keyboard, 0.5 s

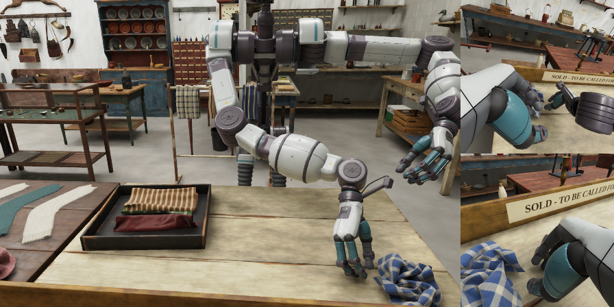R 341 572 643, 31 87 -39, -78 0 -63, 26, tips 21 35 153, 30 82 155, 6 81 154. L 508 380 816, -70 71 1, 2 0 100, 29, tips 21 -33 153, 30 -83 154, 6 -83 155. Base. Camera 1402, -1 36 93, 100 2 0

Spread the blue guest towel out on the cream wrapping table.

R> d17 f3 s21
